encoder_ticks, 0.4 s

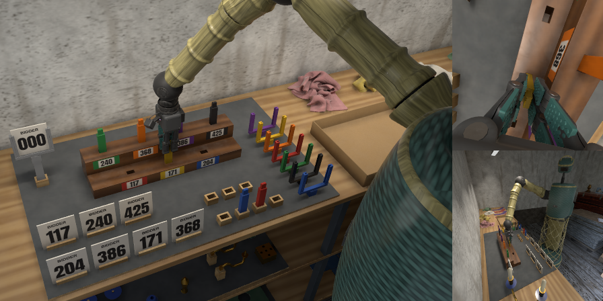R joints 114 14 9 83 -27 -34 135, 840 -294 120, 0 -1 -100, 85 -52 1, 13. Torso joints 829. Base. Camera 152 632 1121, 35 -67 -66, -85 -52 8
3348,2208,2154,2991,1744,1661,3582,13,829,0,0,2048

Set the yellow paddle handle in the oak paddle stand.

3345,2208,2153,2990,1745,1665,3582,0,829,0,0,2048
